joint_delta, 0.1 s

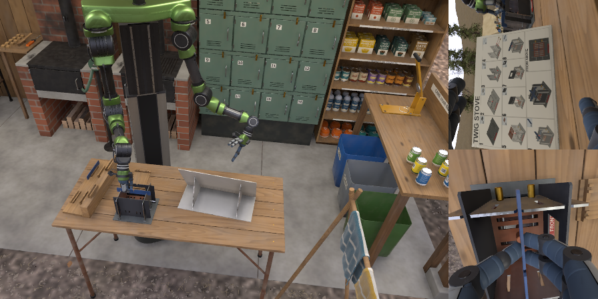R joints -1 5 90 -14 -62 -150, 545 -218 157, -6 9 -99, -91 41 9, 0, tips 0 -8 144, 12 7 146, -12 6 146. L joints 59 11 64 32 -92 -119, 413 420 159, 53 -81 -24, -14 20 -97, 126, tips 0 75 145, 12 -74 147, -12 -74 147. Torso joints 827. Base. Camera 1963 -233 1565, -72 28 -64, 33 94 4

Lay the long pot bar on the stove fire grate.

R500500500501501500501t500497500i500503500m500502500 B500500500
